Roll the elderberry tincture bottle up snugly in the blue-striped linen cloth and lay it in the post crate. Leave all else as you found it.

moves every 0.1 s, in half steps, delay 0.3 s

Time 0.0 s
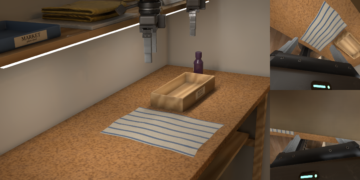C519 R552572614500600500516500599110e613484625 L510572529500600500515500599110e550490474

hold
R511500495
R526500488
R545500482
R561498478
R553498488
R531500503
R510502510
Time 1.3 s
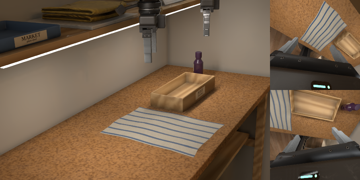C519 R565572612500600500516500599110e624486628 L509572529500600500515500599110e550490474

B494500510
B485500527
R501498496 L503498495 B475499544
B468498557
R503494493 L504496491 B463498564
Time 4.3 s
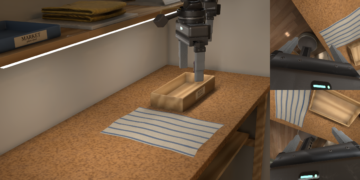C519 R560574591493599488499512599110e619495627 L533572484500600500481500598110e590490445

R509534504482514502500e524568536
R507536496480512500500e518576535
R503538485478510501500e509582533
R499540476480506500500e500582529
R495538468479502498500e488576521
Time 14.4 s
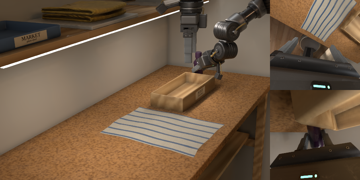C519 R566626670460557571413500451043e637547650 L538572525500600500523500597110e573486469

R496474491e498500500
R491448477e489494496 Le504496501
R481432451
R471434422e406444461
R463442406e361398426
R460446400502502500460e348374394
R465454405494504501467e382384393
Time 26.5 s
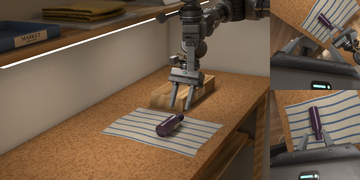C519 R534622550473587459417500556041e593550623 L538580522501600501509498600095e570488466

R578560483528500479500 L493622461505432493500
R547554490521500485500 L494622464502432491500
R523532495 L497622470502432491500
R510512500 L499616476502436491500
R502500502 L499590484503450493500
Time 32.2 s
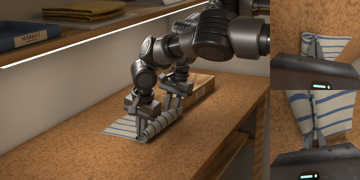C519 R526635569478598498418483554024e583545609 L500635530494598521418483555012e546546472

R497442466506502499500 L482460457500500502514
R493446432510502498500e468454429 L472464428500500500500
R490460400513502495500e455448389 L465462407500500500504
R489488386513502495500e450468368 L467460399
R490514388511502495500e459486368 L475460403
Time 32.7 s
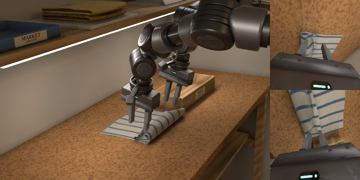C519 R526623565477597501419480555024e582538606 L498625525491597522418481554047e545538466

R492532418510502498500e470504392 L490464428
R496534452506502499500e482510426 L505470458500500498500
R500524482 L509482484
R499510496500500500500
hold
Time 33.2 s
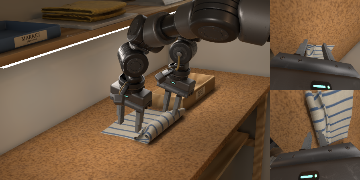C519 R524623539481597512419477554024e572531576 L492615502491597522418480554050e541528446

R500500500 L500500502
hold
R500508500
R498524500
R491526506
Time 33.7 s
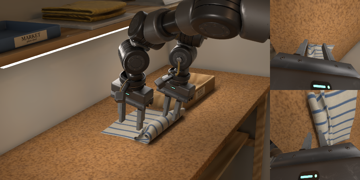C519 R524626538481597513419477554024e571532572 L493614501492597522418481554050e542526443

R477512515
R464498524
R463496527
R463498527
R461502527
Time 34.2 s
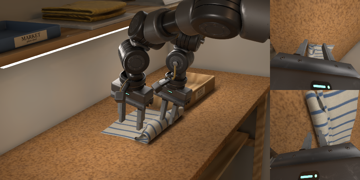C519 R520629540481597513419477554024e571535572 L493614501492597522418481554050e542526443

R459500527
R457496528
R455494530
R454494533
R463494527
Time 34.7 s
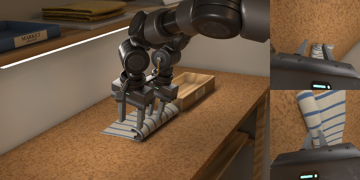C519 R510628546481597512419478554024e570537570 L493614501492597522418481554050e542526443

R477490515
R500484498
R527482482502500502500
R546492469503500503500e508470527
R556512465503500505500
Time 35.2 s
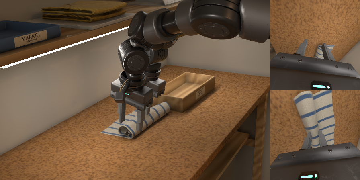C519 R501625552482598512419478554024e569539566 L493614501492597522418481554050e542526443

R545528470
R523534485
R498524500500500500500
R473508518
R459496527
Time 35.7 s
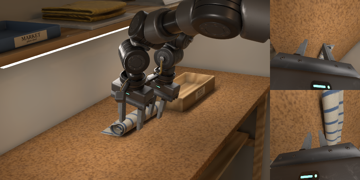C519 R512627545479597514419474553024e570536571 L493614501492597522418481554050e542526443

R457494530
R463496527
R470498521
R480500513
hold
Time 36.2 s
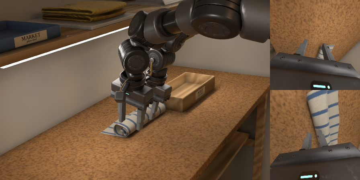C519 R505629550479597514419474553024e570539569 L493614501492597522418481554050e542526443

R498500500500500500540
R500496500500500500540
R500494500500500500540
R502494500500500500540
R502498500500500500540
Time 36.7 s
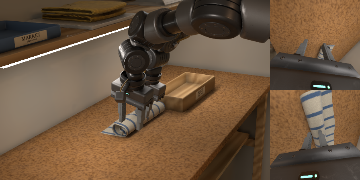C519 R501628553479597514419474553024e569541566 L493614501492597522418481554050e542526443

R500500500500500500530
hold
R500500500
hold
hold
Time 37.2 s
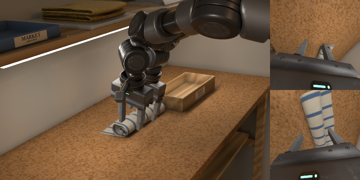C519 R501628553479597514419474553086e569541566 L493614501492597522418481554050e542526443

R491510514498500498500
R483520524497500495490
R486530519
R492530508500500498460
R498520502500500500460
R500506500500500500460
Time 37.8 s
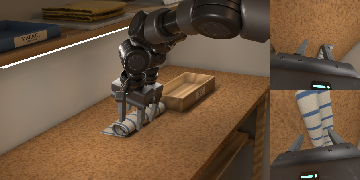C519 R499630556481597513419477554078e569543565 L493614501492597522418481554050e542526443

R502500502500500500490
R504500499498500498490
R522496487494500493490
R543494470490500484490
R557494459485500479500
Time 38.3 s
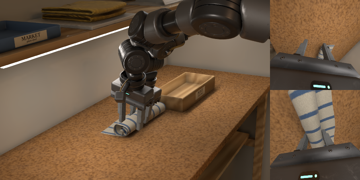C519 R498634556482597513419478554046e569548563 L493614501492597522418481554050e542526443

R564496457485500477500
R567498459485500477500
R564498457484500475500
R555500461485500479500
R546502469488500482500
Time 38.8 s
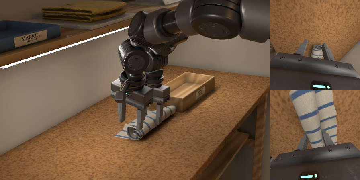C519 R511633548497600502417496555046e569545566 L493614501492597522418481554050e542526443

R527502484494500489500
R511502494497500495516
hold
hold
hold
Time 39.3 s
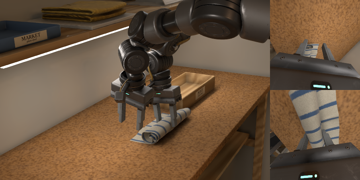C519 R522634541512599493417514555046e569546568 L493614501492597522418481554050e542526443

hold
hold
R498494500
R497470503
R498450502503500503477
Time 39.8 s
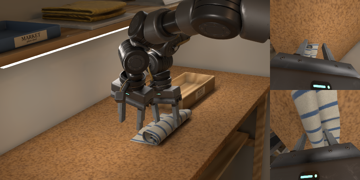C519 R522634540512599492417514555062e569546567 L493614501492597522418481554050e542526443

R512456491512500518500
R525474476524500534465
R530486469525500541500e509454525
R530494471523500538500e507450494
R524500478516500525500
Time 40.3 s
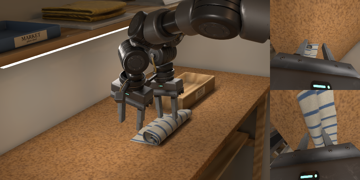C519 R523627540504600498417504555037e570540571 L493614501492597522418481554050e542526443

hold
hold
hold
hold
R503516497
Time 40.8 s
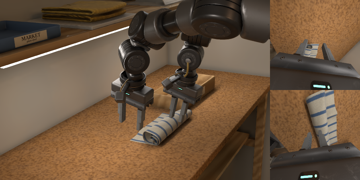C519 R528625534481597512419477554024e571532572 L493614501492597522418481554050e542526443

R503530497500500498500
R490524508
R472504521
R463494527
R463496527
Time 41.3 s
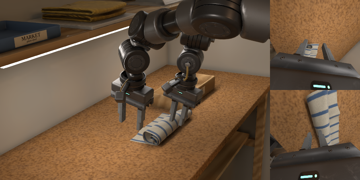C519 R529629534482598512419478554024e571535572 L493614501492597522418481554050e542526443

R463500527
R463502527
R461502527
R461498527
R460496525
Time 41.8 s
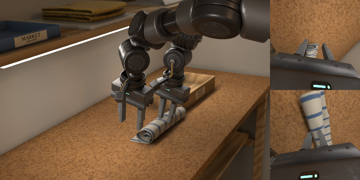C519 R519628541482598512419478554024e571536572 L493614501492597522418481554050e542526443

R462494525
R462496525
R461500527
R459504527500500500500
R462510525
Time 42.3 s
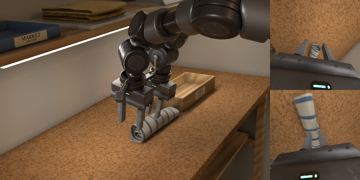C519 R509627547482598512419479554024e570537570 L493614501492597522418481554050e542526443

R475504516
R491496504
R518490488e505472515
R545486472503500503500e508462535
R567496459503500505500e509466541
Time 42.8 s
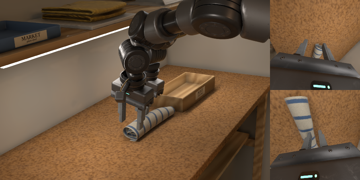C519 R501626553483598511419479554024e569541564 L493614501492597522418481554050e542526443

R569510452504500507500e507484533
R550526466
R519530486
R487520507
R466504524
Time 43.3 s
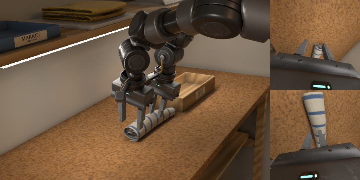C519 R514626544478597514420474554024e571535571 L493614501492597522418481554050e542526443

R458494532
R457498530 L500500500
R464500524
R473504518
R486506509
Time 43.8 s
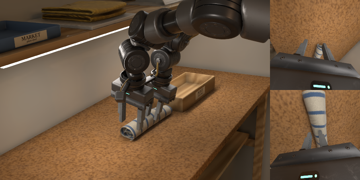C519 R508628548479597514420474554024e570538570 L493614501492597522418481554050e542526443

R497506503500498500540
R500502500500500500540
R500498500500500500540
R500496500500500498540
R500496500500500500540
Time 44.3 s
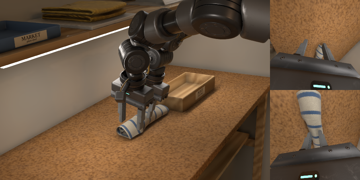C519 R504628551478596514419474553024e569540568 L493614501492597522418481554050e542526443

R500498500500500500527
hold
R500500500
hold
hold
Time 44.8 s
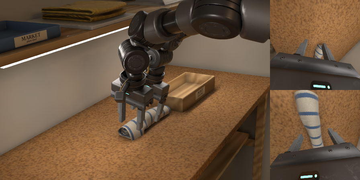C519 R504628551479597514419474553086e570539568 L493614501492597522418481554050e542526443

hold
hold
hold
hold
hold
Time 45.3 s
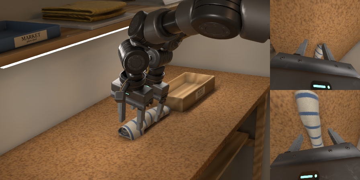C519 R504628551479597514419474553086e569540568 L493614501492597522418481554050e542526443

hold
hold
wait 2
R501512506500500500497
R503526512500500500490
R502532510498500498500
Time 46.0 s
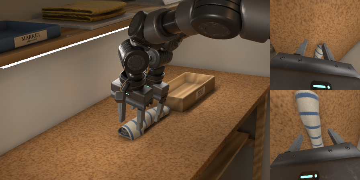C519 R504628551479597514419474553086e569540568 L493614501492597522418481554050e542526443

R501528504
R500516500500500498500
hold
hold
R502498500500500500460
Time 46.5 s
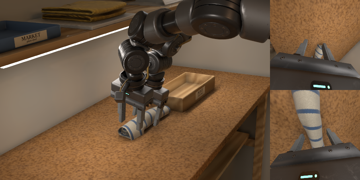C519 R504634553480597513419476554076e569543569 L493614501492597522418481554050e542526443

R500498502500500500460
R500500502500500500460
R500500500500500500460
R502500498500500500460
R500500500500500500490
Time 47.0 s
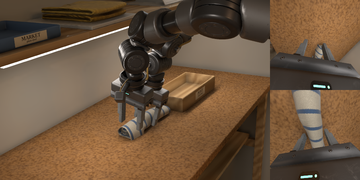C519 R504634553480597514419476553055e569544568 L493614501492597522418481554050e542526443

R500500500500500500490
R500500500500500500490
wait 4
R505476497
R513452493
R519432492e509440514
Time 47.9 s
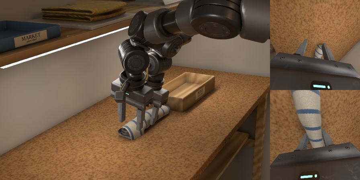C519 R504634553480597514419476553046e569544568 L493614501492597522418481554050e542526443

R523424491
R531418503500500502500
R539416520503500503500
R542430552503500505500
R540450579503500505500
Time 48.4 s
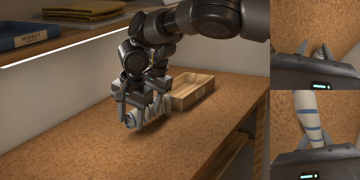C519 R508620551480597514419475553046e571534571 L493614501492597522418481554050e542526443

R540472598503500505500
R539486604505500505500e545476593
R543498603505500505500e548484590
R546502598505500505500e552492589
R554508595503498505500e556500588
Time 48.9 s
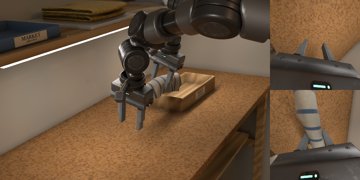C519 R518607569474595516420470552046e579521591 L493614501492597522418481554050e542526443

R556510594503500505500e560502585
R561514591505500505500e563506582
R564516586505500505500e566512578
R564520584505500505500e570516575
R556522580503500505500e568518565
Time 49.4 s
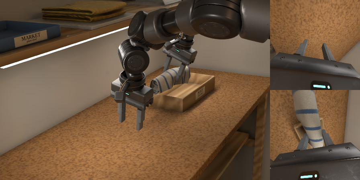C519 R531609594469593520422464551046e593520614 L493614501492597522418481554050e542526443

R535520568503500503500
R511516551503500503500e532524532
R498508527e514520517
hold
hold
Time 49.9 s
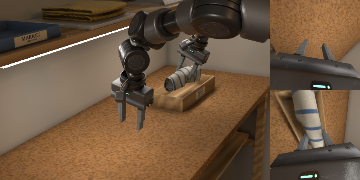C519 R543614614465591522423459549046e609524632 L493614501492597522418481554050e542526443

hold
hold
hold
hold
hold
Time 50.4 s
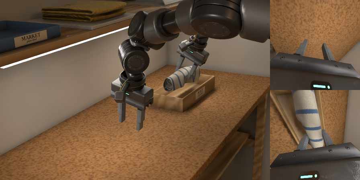C519 R543615616465591523424458549046e611526634 L493614501492597522418481554050e542526443

hold
R498518500497500497500
R497538503494500491500
R497548503494500489500
R496546501492500490500
R500540500494500489500
R502534500494500491500
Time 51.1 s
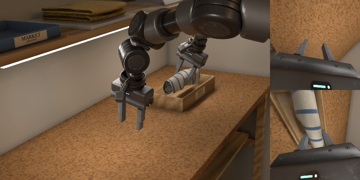C519 R542619617468592521423461550046e609529634 L493614501492597522418481554050e542526443

R502530500494500493500
R500528500494500493500
R500516500497500495500
hold
R502498498
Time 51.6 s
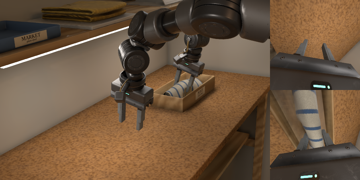C519 R542630617476596515420471552046e606535633 L493614501492597522418481554050e542526443

hold
hold
hold
R500498500500500500520
hold
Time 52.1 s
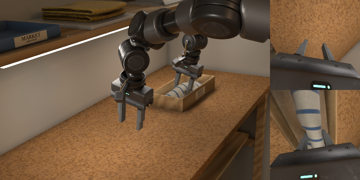C519 R542632617478597514419474552046e605537632 L493614501492597522418481554050e542526443

hold
R502494500
R505478497500500502500
R511460494503500503500
R512444491503500505500
R512436491506500507500
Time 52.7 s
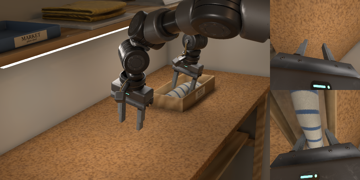C519 R542631617478597514419474552066e605536632 L493614501492597522418481554050e542526443

R514432491506500511500
R520430487506500511503
R538434475506500507500
R555440463502500502505
R566444457e526450496
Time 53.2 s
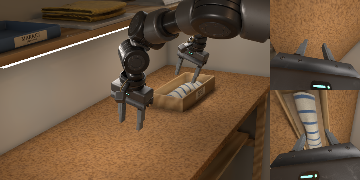C519 R545616614471594518421466551066e610529634 L493614501492597522418481554050e542526443

R566448457500500500500e526436488
R556460465e519442484
R543470472e514462489
R523484485
hold
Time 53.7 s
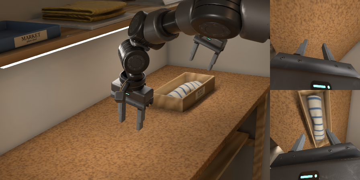C519 R560601605468593520422463550071e617517635 L493614501492597522418481554050e542526443

R500502500500500498500
hold
hold
hold
hold
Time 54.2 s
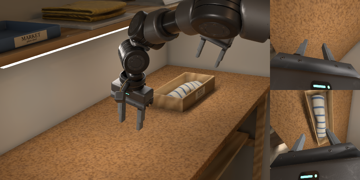C519 R564598603469593520422463550071e620511633 L493614501492597522418481554050e542526443

hold
hold
hold
hold
hold
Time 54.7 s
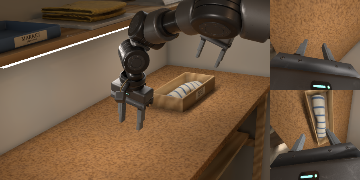C519 R564598603469593520422463550071e619512633 L493614501492597522418481554050e542526443

hold
hold
